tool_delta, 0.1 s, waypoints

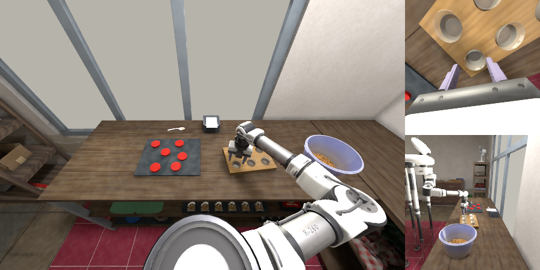R 187 620 424, 1 100 1, 96 0 -29, 62. Base. Head -1 45. Camera 1455, 0 71 70, 100 0 0

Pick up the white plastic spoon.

R496436489499506511479 B500500500 E499498
